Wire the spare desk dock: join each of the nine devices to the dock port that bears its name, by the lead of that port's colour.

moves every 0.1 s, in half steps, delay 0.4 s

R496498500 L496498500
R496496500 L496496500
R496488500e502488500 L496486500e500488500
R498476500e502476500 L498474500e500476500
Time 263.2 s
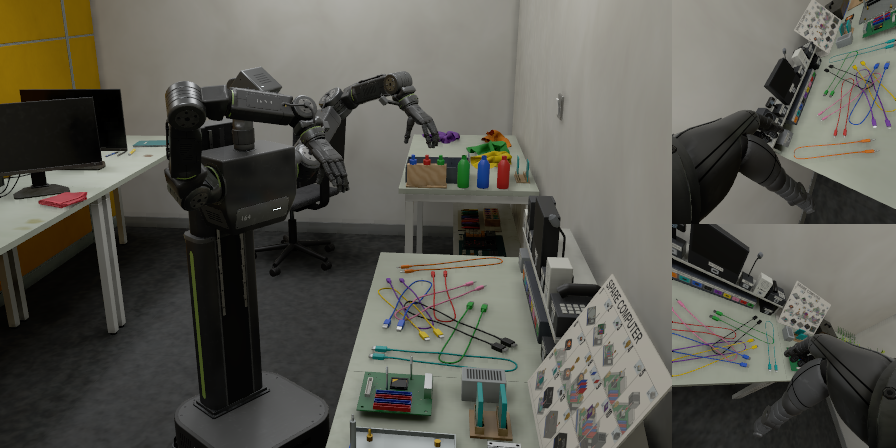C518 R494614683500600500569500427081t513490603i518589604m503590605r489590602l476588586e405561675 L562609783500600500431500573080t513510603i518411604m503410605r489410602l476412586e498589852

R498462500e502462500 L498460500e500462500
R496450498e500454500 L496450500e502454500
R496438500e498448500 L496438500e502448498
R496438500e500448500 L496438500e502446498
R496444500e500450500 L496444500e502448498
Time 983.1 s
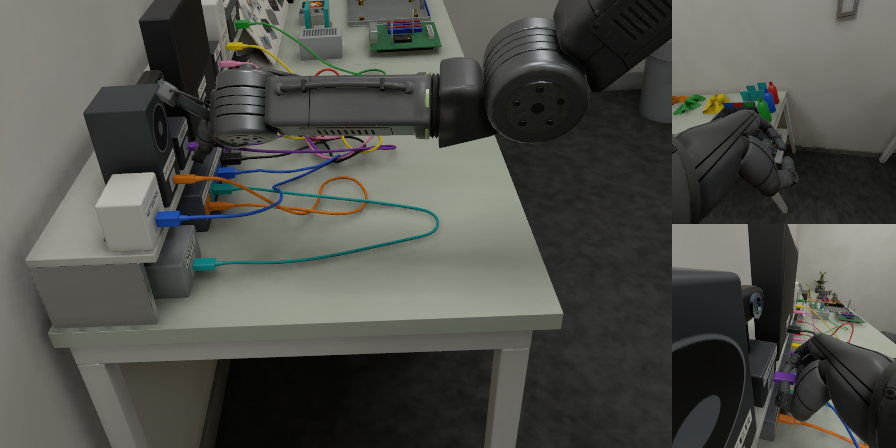C535 R445604442441578520517488598000t511531590i515549593m505538552r491537547l482536543e543566398 L565567228475587543586500550004t515473591i515449592m506464562r492466556l482467550e590462242

R496490494500500504500
R494490494
R492492494
R492492496
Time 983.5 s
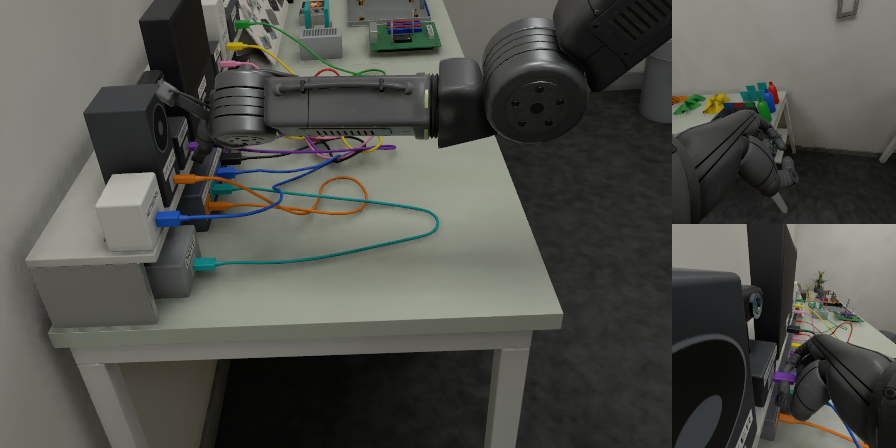C535 R445604442441578520518489598000t510531590i515549593m505538552r491537547l482536543e542566398 L565567228475587543586500550004t515473591i515449592m506464562r492466556l482467550e590462242

R490492496
hold
hold
hold
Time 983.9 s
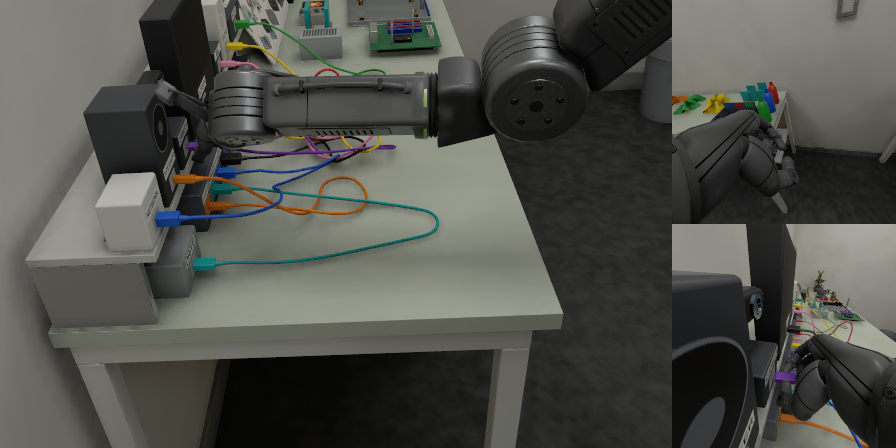C535 R445604442440577520518489598000t509532590i515549593m505538552r491537547l482536543e542565398 L565567228475587543586500550004t515473591i515449592m506464562r492466556l482467550e590462242

R492494496
R492496496500500500500
R490496494500500498500
R490496494
R488496495
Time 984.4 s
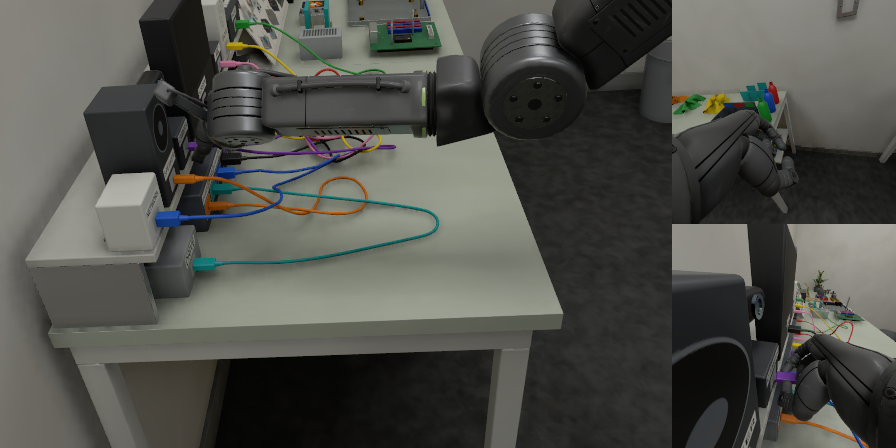C535 R445604442440577520518489598000t508533589i515549593m505538552r491537548l482536543e541565398 L565567228475587543586500550004t515473591i515449592m506464562r492466556l482467550e590462242

hold
R490496496
Rt511523482r500499499
hold
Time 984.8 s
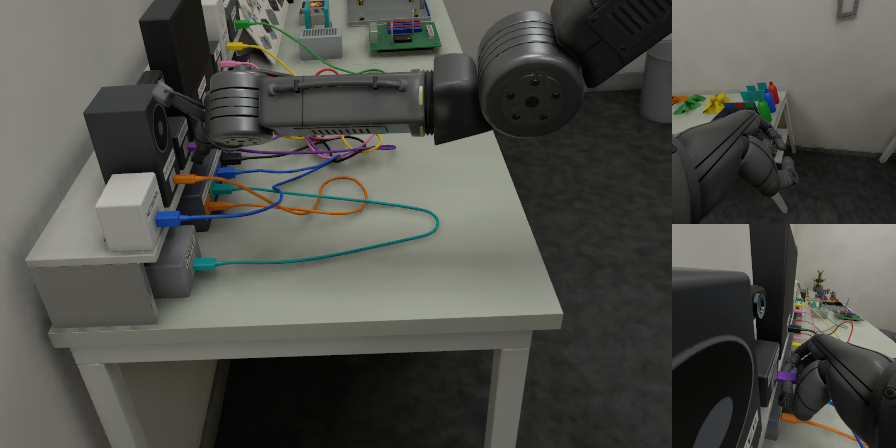C535 R444604442441578520518489598000t508533588i515550593m505538552r491537548l482536543e540564398 L565567228475587543586500550004t515473591i515449592m506464562r492466556l482467550e590462242

hold
R492494494500498502500
R490492492500498504500
R490492492500498506500
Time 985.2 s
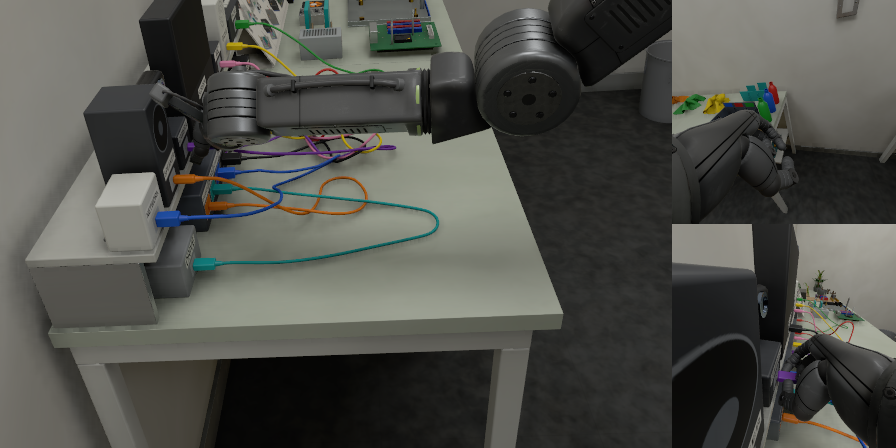C535 R444604442441578520518489598000t508534588i515550593m505538552r491537548l482536543e539564398 L565567227475587543586500550004t515473591i515449592m506464562r492466556l482467550e590462242

R490494492
R490494494
R488494493
hold
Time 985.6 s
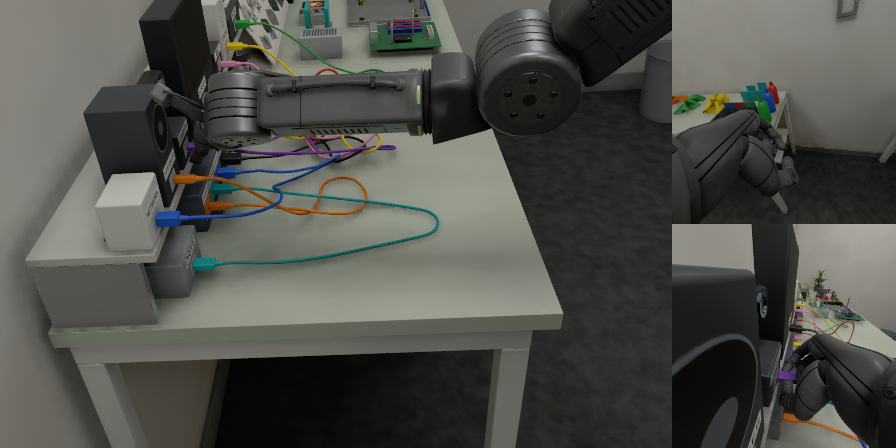C535 R444604442440578519518490598000t508534588i515550593m505538552r491537548l482536543e540564398 L565567228475587543586500550004t515473591i515449592m506464562r492466556l482467550e590462242

R486492491
R486492491500498502500
hold
hold
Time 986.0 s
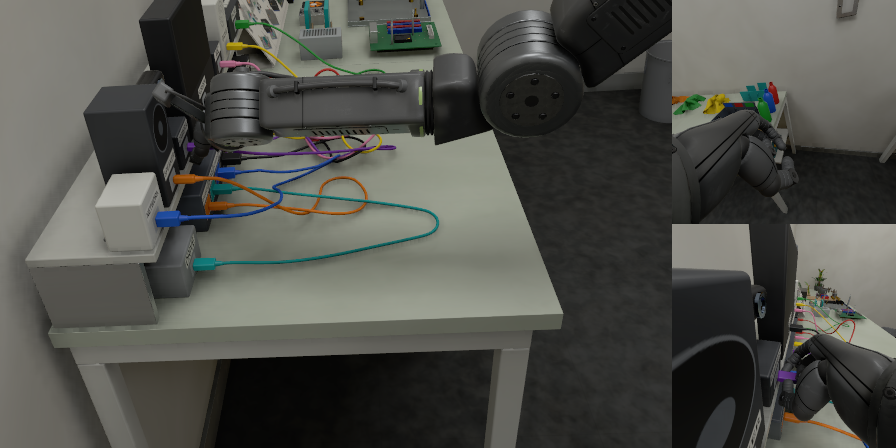C535 R444604441439577519518490598000t508534588i515550593m505538552r491537548l482536543e540564398 L565567228475587543586500550004t515473591i515449592m506464562r492466556l482467550e590462242

R490494494
R492496496
R494496498
R496496498
R500496498
R502496498
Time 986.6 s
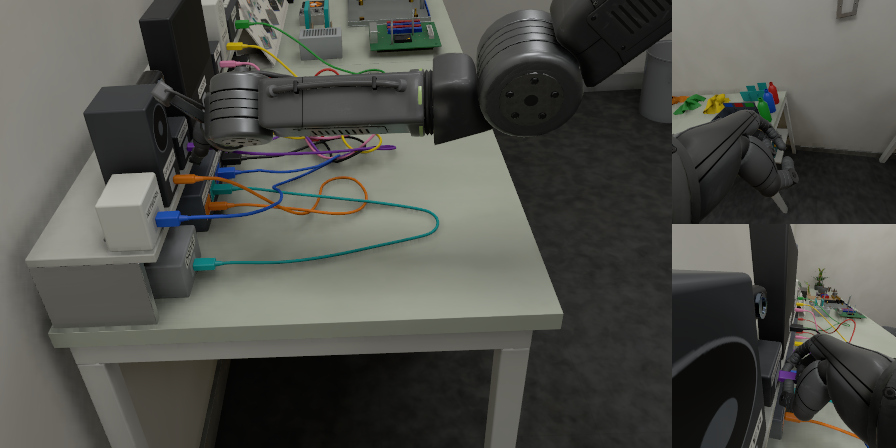C535 R443604441438577519518491598000t508534588i515550593m505538552r491537548l482536543e540564398 L565567228475587543586500550004t515473591i515449592m506464562r492466556l482467550e590462242

hold
hold
hold
Rt509520486i506473478
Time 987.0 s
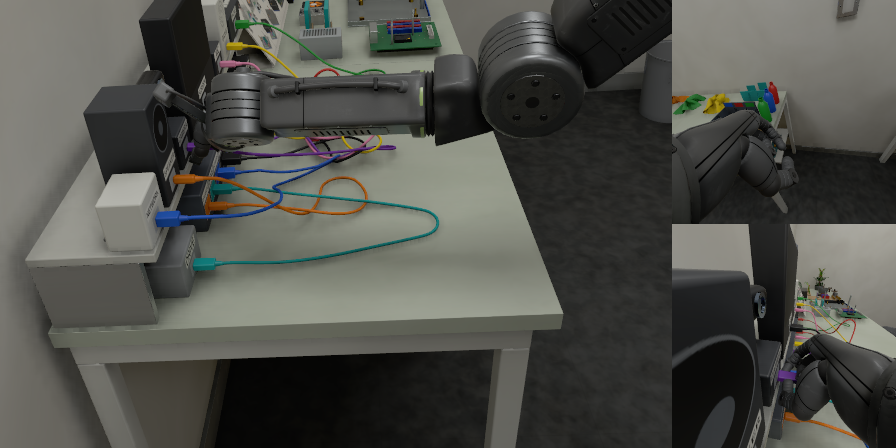C535 R444604441438576519518490598000t509534588i515550593m505538552r491537547l482536543e541565398 L565567227475587543586500550004t515473591i515449592m506464562r492466556l482467550e590462242

Rt508516490i505476483r500500499
Rt507512494i504480488
Rt507510495i503482490
Rt507509496i503484491
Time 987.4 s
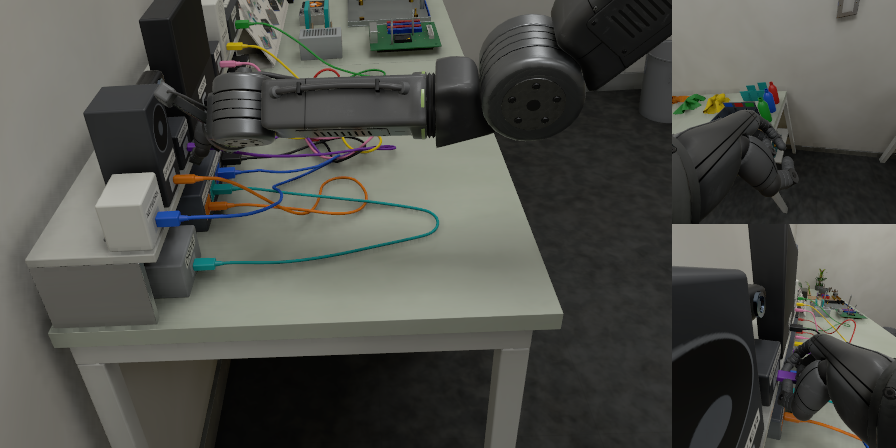C535 R444604441438577519518490598000t509533588i515550593m505538552r491537547l482536543e541565398 L565567227475587543586500550004t515473591i515449592m506464562r492466556l482467550e590462242

Rt506508497i502486492
Rt506508497i502487493
Rt505507497
Ri500488493
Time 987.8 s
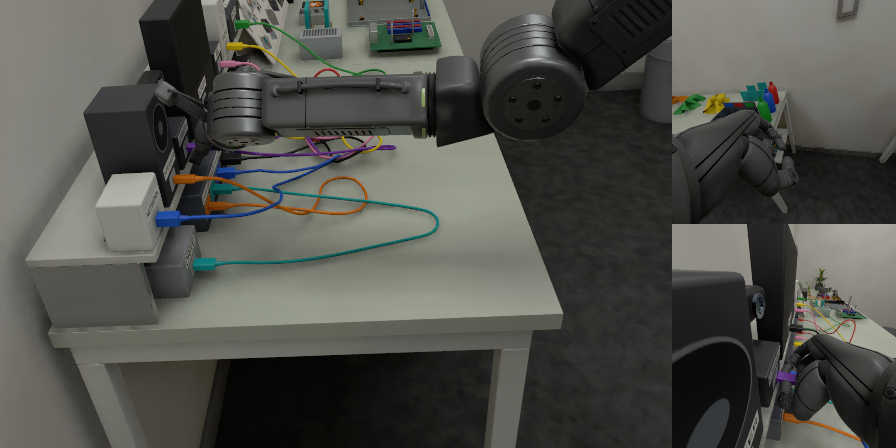C535 R444604442438576519518490598000t510531589i515549594m505538552r491537547l482536543e541565398 L565567227475587543586500550004t515473591i515449592m506464562r492466556l482467550e590462242

hold
Rt505507498i499489494
Rt505506498
R500496498
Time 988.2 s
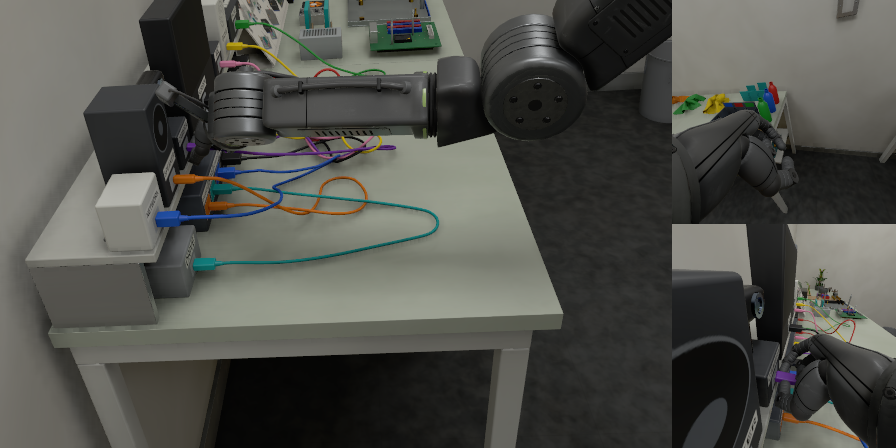C535 R444604442438577519518490598000t510531590i518549594m505538552r491536547l482536543e541565398 L565567227475587543586500550004t515473591i515449592m506464562r492466556l482467550e590462242

R504496498
R506498498
R508498498
hold
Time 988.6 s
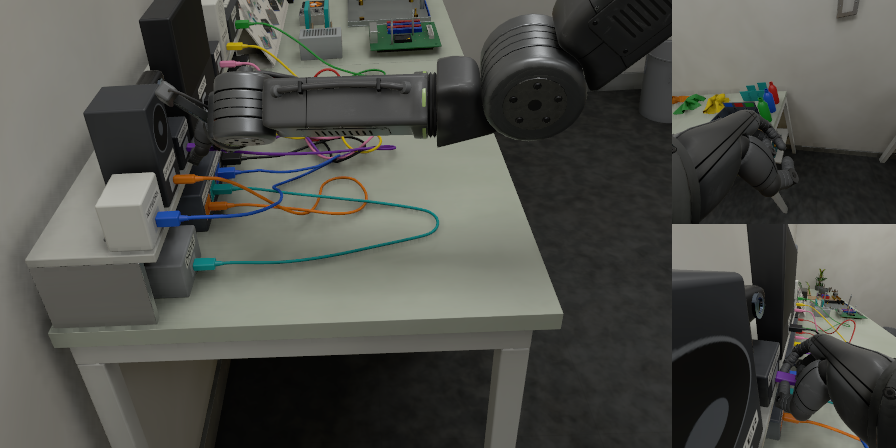C535 R444604442438576519518490598001t511530590i516549594m505538552r491536547l482536543e541565398 L565567227475587543586500550004t515473591i515449592m506464562r492466556l482467550e590462242

hold
hold
R504498498t503506497i501491495m500499501r500500501l500499501
R502498498t503501499i500497497m500499504r500498503l500500502
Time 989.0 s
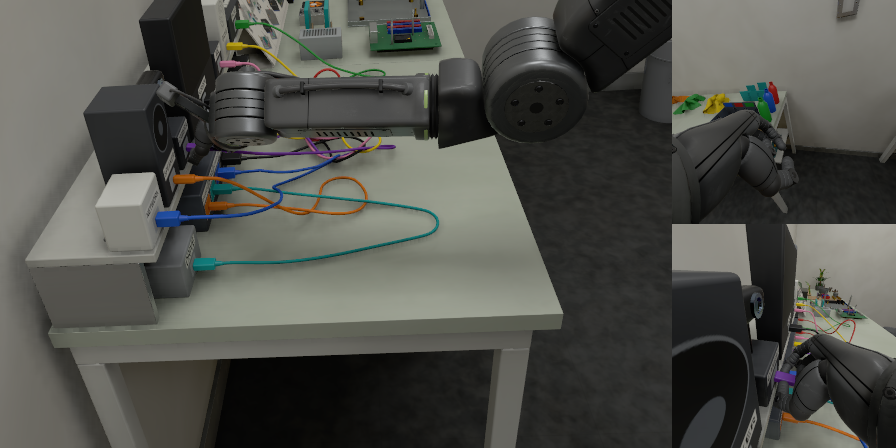C535 R444604442438576519518490598002t512529591i516549594m505538553r491536547l482536543e542566398 L565567227475587543586500550004t515473591i515449592m506464562r492466556l482467550e590462242

R502496498t502496500i499505498m500497507r500498506l501497504
Rt502494500i499507498m500499506r500498507l501497505
R506496500t502494500i499507498m500500505r500499506l501498505
R508496500t501496500i499504499m500501504r500500505l500500503
R508496500t500499500i499501500r500500504
R508496500l500500501
R508496500
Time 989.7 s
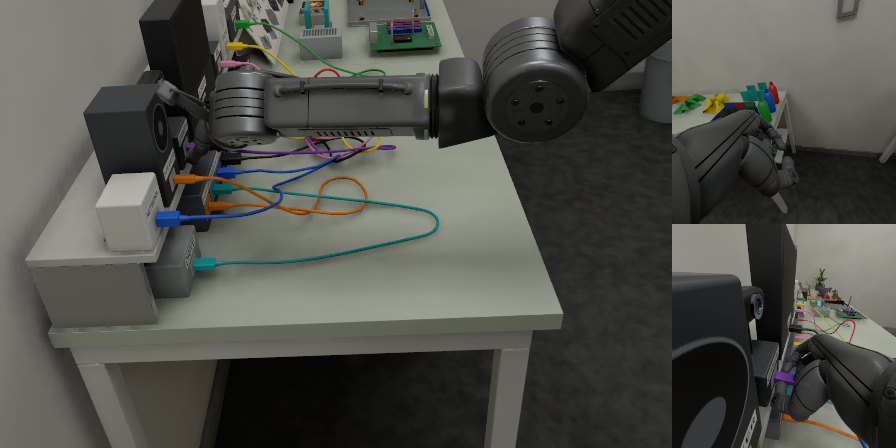C535 R444604441438576519518490598007t514525590i515554592m505536559r492534553l482532547e542566398 L565567227475587543586500550004t515473591i515449592m506464562r492466556l482467550e590462242

Ri500499500
hold
Rr500500499
Rr500500498
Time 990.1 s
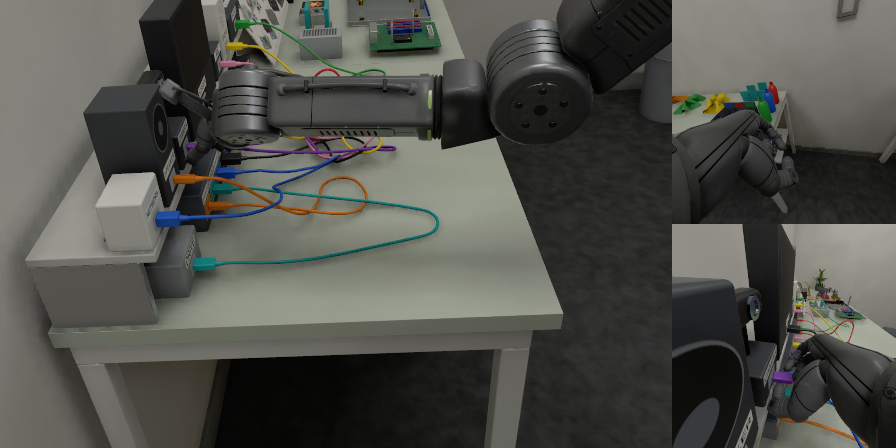C535 R446603442438576519518490598011t514523590i514556592m505537563r492534558l482532550e544567398 L565567227475587543586500550004t515473591i515449592m506464562r492466556l482467550e590462242

Rt500502500i500498500
R506500502496496496500t501505498i501495498m500500499r500500498l500500499e502498510
R510500504492490490500t500502500i500498500m499500500r500500499l500501500
R516504507487484481500t500505498i501495498m500500499r500500499l500500499
R520504509485480479500t501509497i502491496m500500497r500500498l500500498
R518504509487482479500t500499501i500501501m500500501r500500501l500500501
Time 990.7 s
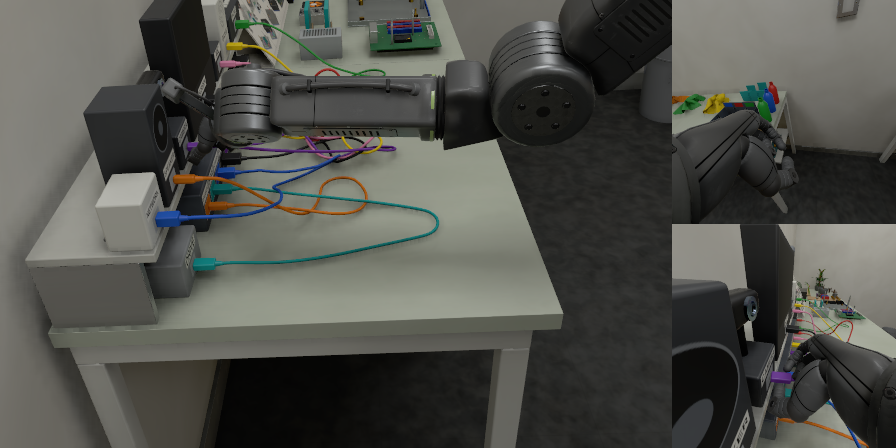C535 R446603442438576519517490598009t514524590i514555592m505537563r492534556l482532550e544567399 L565567227475587543586500550004t515473591i515449592m506464562r492466556l482467550e590462242

R516502507489484483500t500496502i499504502m500500501r500500501
R510500504m500500502
hold
hold
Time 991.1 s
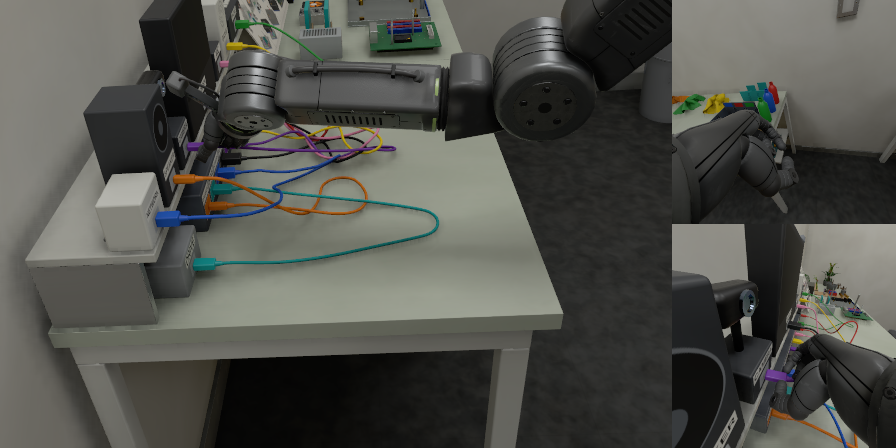C535 R449604442447584505506497600003t515528590i516550590m505537560r492534554l482533549e546567403 L565567227475587543586500550004t515473591i515449592m506464562r492466556l482467550e590462242

hold
R502496500i500499500
hold
R502496502t500501500
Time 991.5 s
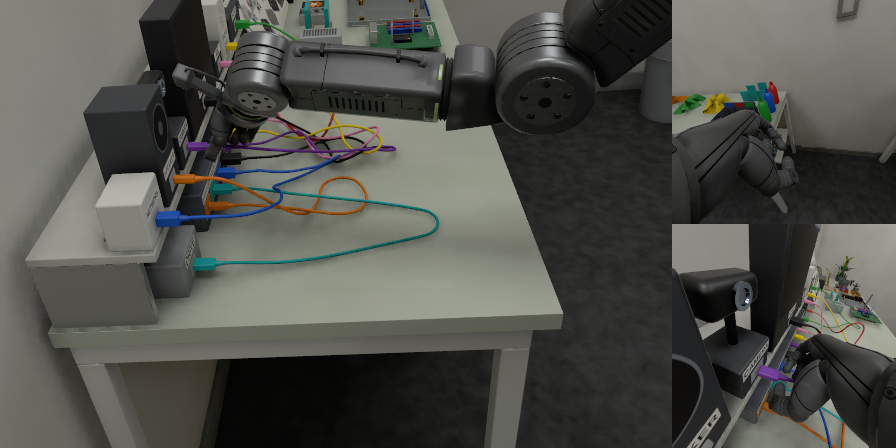C535 R450605443450587501502500600008t515525591i515554592m505537562r492534556l482533551e546567404 L565567227475587543586500550004t515473591i515449592m506464562r492466556l482467550e590462242

hold
hold
hold
Rt500502500i500497500
Rt500504500i501494500
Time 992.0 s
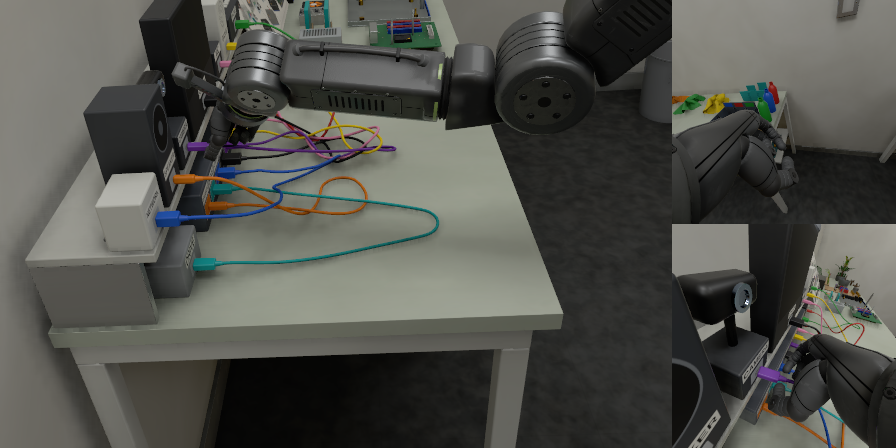C535 R450605443450587501502500600007t515525591i515554592m505537562r492534556l482533551e546567404 L565567227475587543586500550004t515473591i515449592m506464562r492466556l482467550e590462242

hold
Rt500501498i500497498l501500499
Rt501510493i502491493m500500498r500500498l501500498
Rt503519487i504484487m500500497
Rt503523485i504482486r500500497l500500498
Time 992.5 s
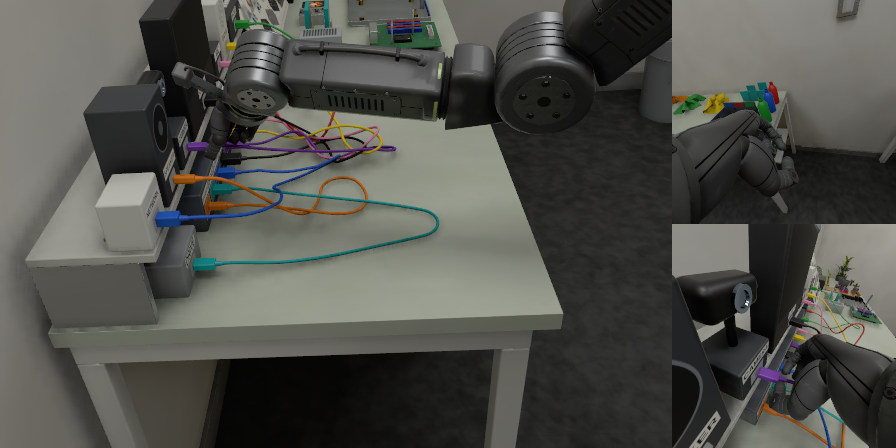C535 R450604443450587501502500600003t514527591i515549592m505537562r492534556l482533551e546567404 L565567227475587543586500550004t515473591i515449592m506464562r492466556l482467550e590462242

Rt504524484i504481486m500500497l500500498
Rt504525483i505480485r500500498
R500496498t504523484i504481486m500500497r500500498l501500498
R498494494t503521487i504483489r500500498
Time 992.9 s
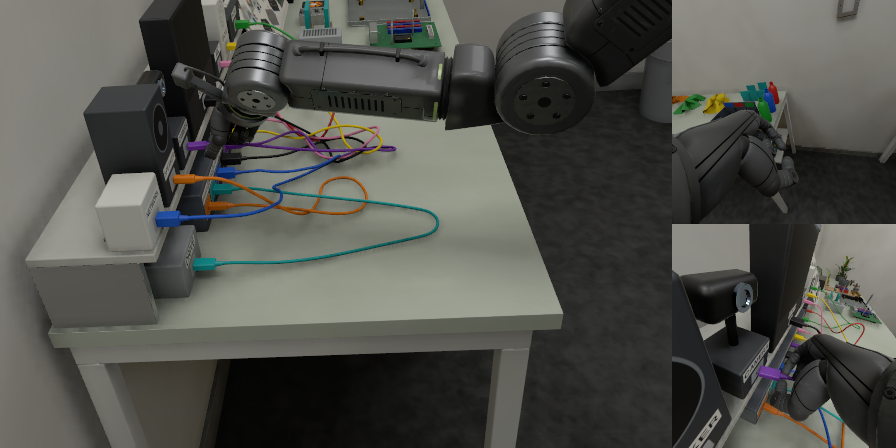C535 R450605443450587501501500600000t514529590i516546589m505537560r492534554l482533548e546567404 L565567227475587543586500550004t515473591i515449592m506464562r492466556l482467550e590462242

R494494490t503517490i503487492m500500497r500500498l500500498
R490494490t502513493i502490495r500500498l500500498
R484494489t501510495i501492497m500500498r500500498
R480494491t501508496i501494498m500500498r500501498l500501498
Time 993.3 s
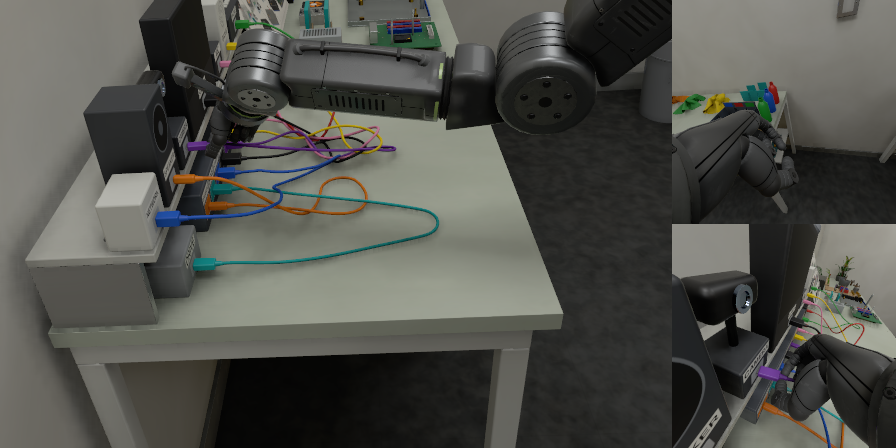C535 R450604443450587501502500600000t514529591i516546591m505537557r492533551l483533546e546567404 L565567227475587543586500550004t515473591i515449592m506464562r492466556l482467550e590462242

R480496491t501506497i501495499m500501498
Rt501505497i501496499m500501500
R480498497t500504497i500497499m500500502r499501500l500501501
R482500501t500503498i500497500m500500503r500501502l500500502
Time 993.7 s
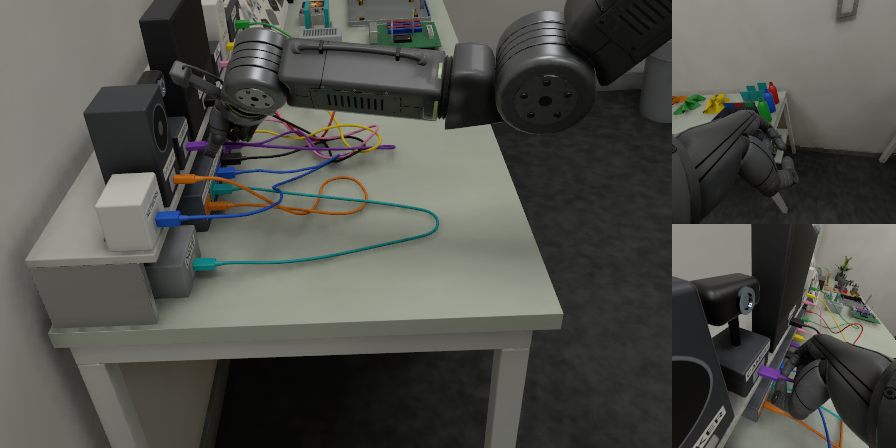C535 R450604442451587501502500600000t514530592i516546591m505537554r492534549l482533544e545567403 L566567227475587543586500550004t515473591i515449592m506464562r492466556l482467550e590462243

R490498502m500499503r500500503l500500503
R498498502t501504498i501496500m500500503
R498498500m500500501
R498498500
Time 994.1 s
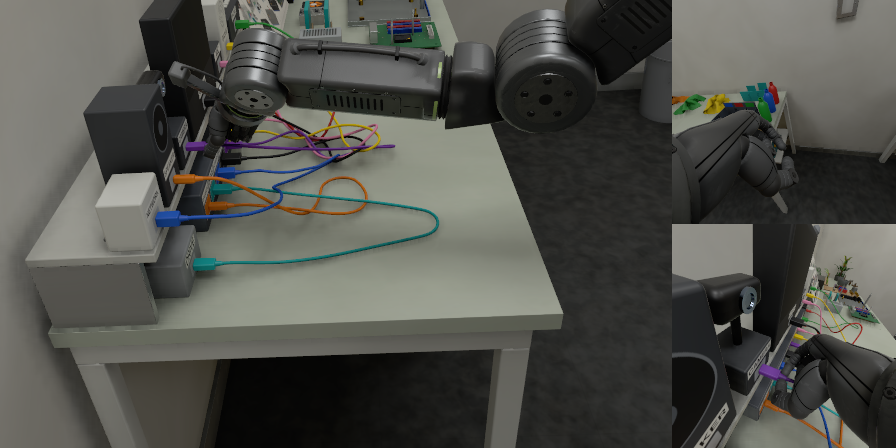C535 R450604441451587501502500600000t514530591i516546591m505537555r492535549l482534544e545566403 L566567227475587543586500550004t515473591i515449592m506464562r492466556l482467550e590462242

Rt500503499i500497500
Rm500500501r500500501
Rt500502499i500498500m500500502l501499501
Rr500500501
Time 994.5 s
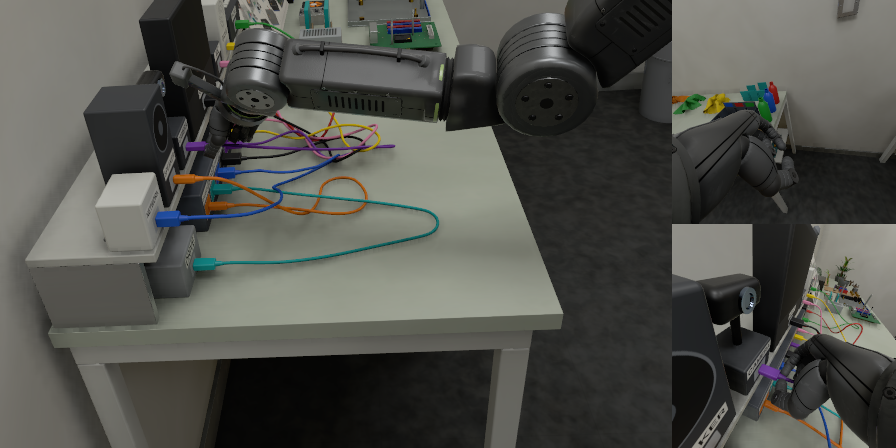C535 R450604441450587501502500600000t514530591i516546591m505537557r492534551l482534546e546567403 L565567227475587543586500550004t515473591i515449592m506464562r492466556l482467550e590462242

Rt500496502i499505503m500500502r500500502l500500501
R500500500t499486505i497519506m500500502l500500501
Rt498475506i497528507r500499502l500500501
R502500500t499478504i498526505m500500502r500500502l500500501
Rt499486501m500500502l500500501
R506494500m500500502r500500501l500500501
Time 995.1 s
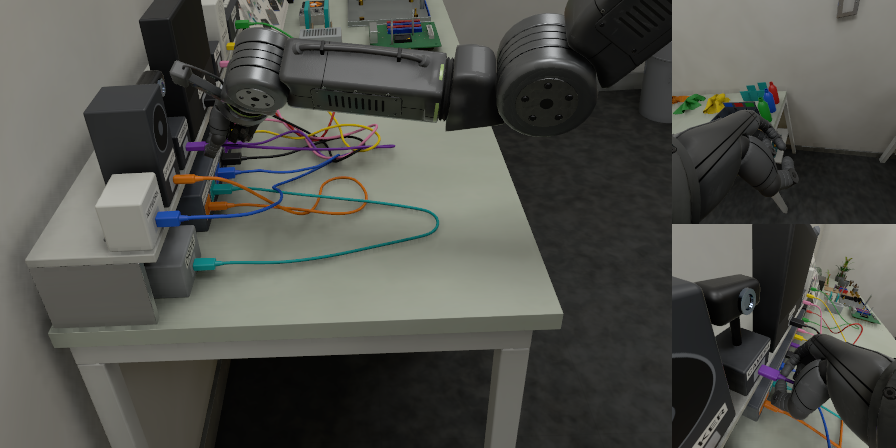C535 R450603441450587501502500600005t514526593i515550594m505537559r492534553l482534548e546567403 L565567227475587543586500550004t515473591i515449592m506464562r492466556l482467550e590462242

R510482500
R516468499l500500501
R532454499500496500500l500499501
R550446498500492500500
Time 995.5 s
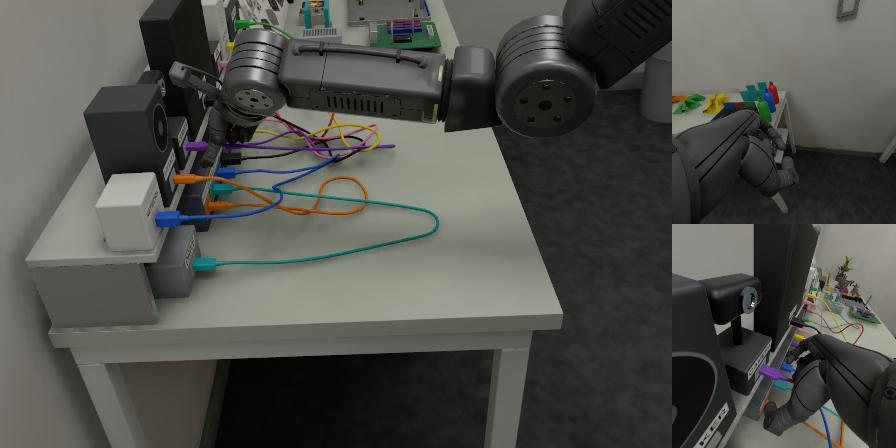C535 R450603441450587501502500600040t512504597i513576599m505537562r492534555l482533549e546568403 L565567227475587543586500550004t515473591i515449592m506464562r492466556l482467550e590462242

R578440499500484500500e575530531
R604436499500478500500e596532540
R624440499500472500500
R634450500500470500500
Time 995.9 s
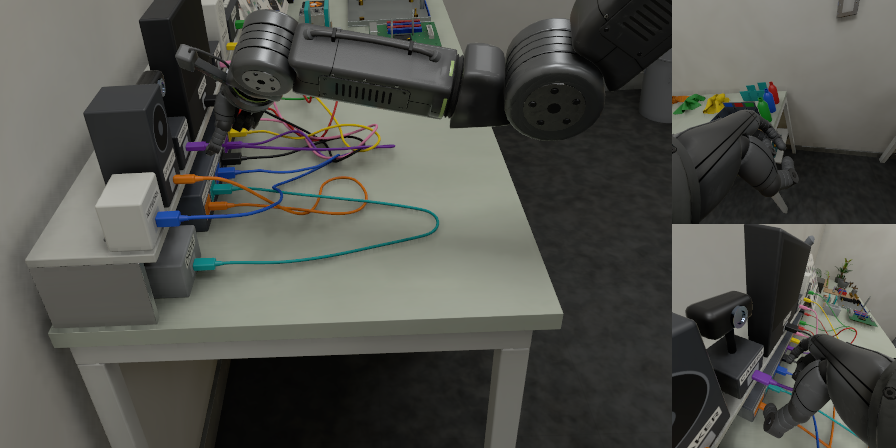C535 R454597441450587500500500600040t512503597i513576599m505537562r492534555l482533550e551570405 L565567227475587543586500550004t515473591i515449592m506464562r492466556l482467550e590462242

R630460498500470500500e605534481
R620460501500472500500e542550372
R606466503500476500500e457540284
R588478502500482498500e371492240
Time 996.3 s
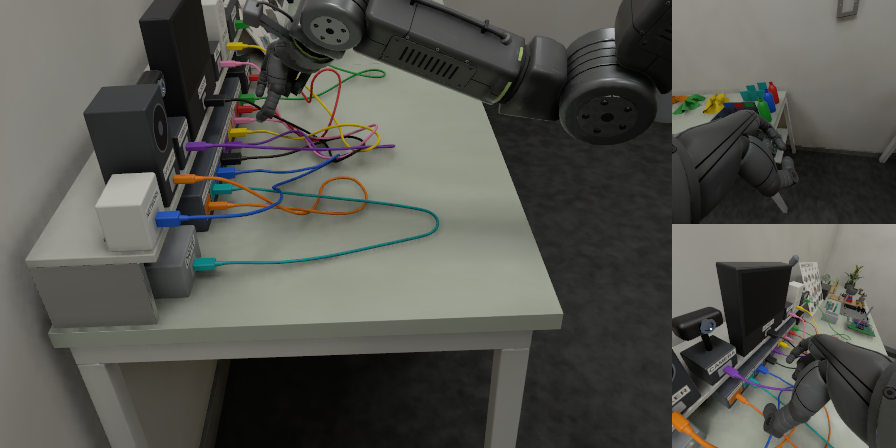C535 R475586441451587492484500599040t512503597i513576599m505537562r492534555l482532550e571576412 L565567227475587543586500550004t515473591i515449592m506464562r492466556l482467550e590462242

R574488499502486498500e312422258
R566492497502486496500e276350306
R562494495500486496500e277298376
R556494492498488494500e302270447
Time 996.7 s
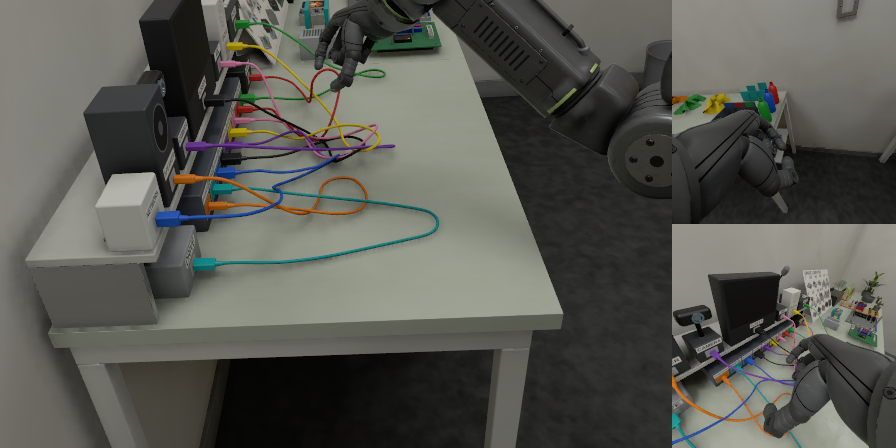C535 R494579442451586485469500595040t512503597i513576599m505537562r492534555l482532550e569582382 L565567227475587543586500550004t515473591i515449592m506464562r492466556l482467550e590462243

R540498490498490496500e362308492
R522502491e428384505
R508502494
hold
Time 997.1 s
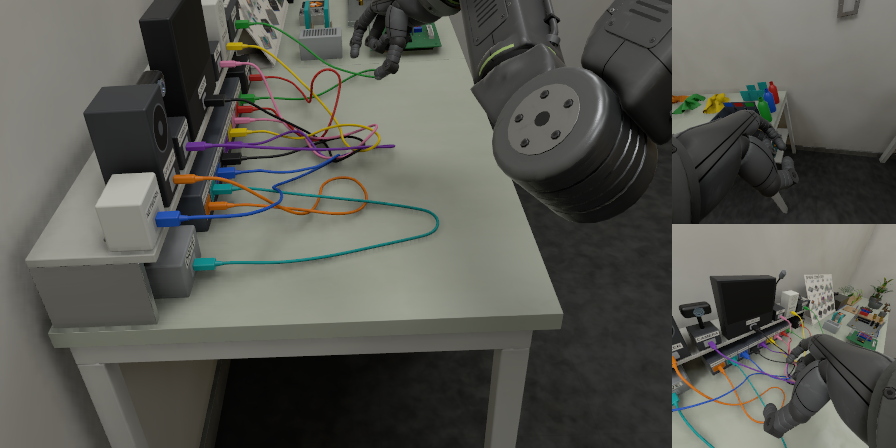C535 R505577442452586482462499592040t512503597i513576599m505537562r492534555l482532550e531552357 L565567227475587543586500550004t515473591i515449592m506464562r492466556l482467550e590462242

hold
hold
hold
hold
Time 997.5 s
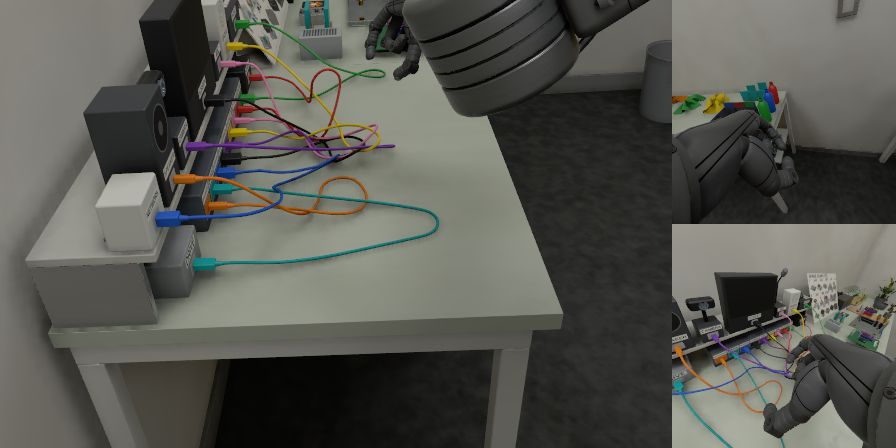C535 R508577440454587480459500591040t512503597i513576599m505537562r492534555l482532550e522538358 L565567227475587543586500550004t515473591i515449592m506464562r492466556l482467550e590462243

hold
hold
hold
hold
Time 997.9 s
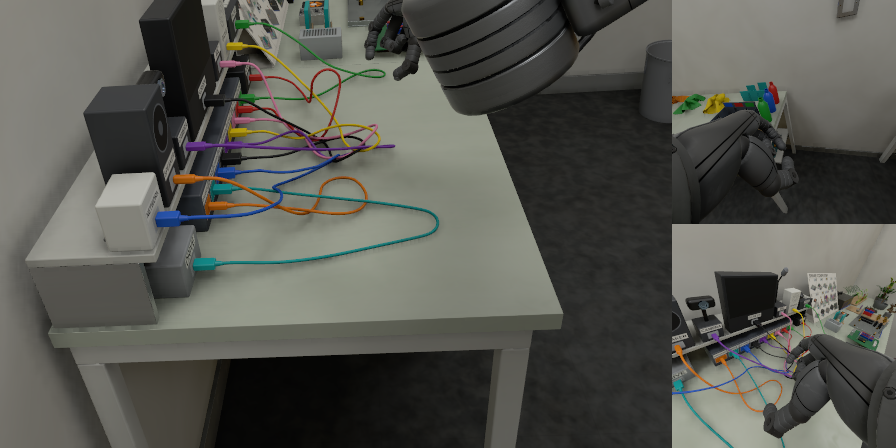C535 R508577440454587480459500591040t512503597i513576599m505537562r492534555l482532550e522537358 L565567227475587543586500550004t515473591i515449592m506464562r492466556l482467550e590462243

hold
hold
hold
hold
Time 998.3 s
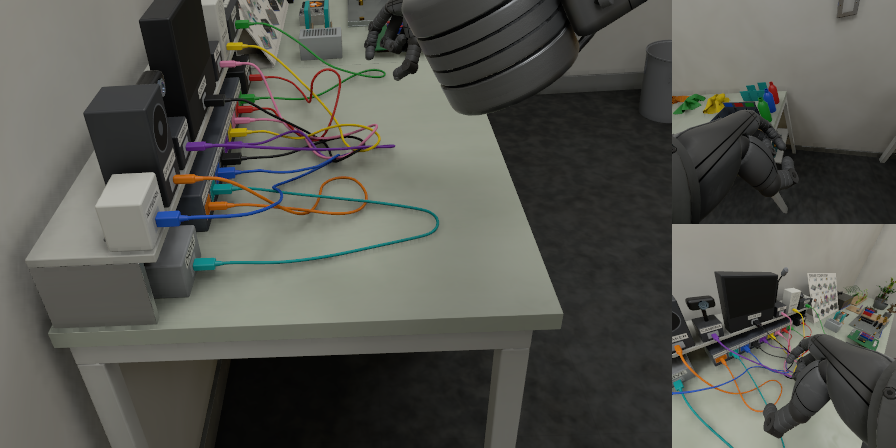C535 R508577440454587480459500591040t512503597i513576599m505537562r492534555l482532550e522537358 L565567227475587543586500550004t515473591i515449592m506464562r492466556l482467550e590462243

done
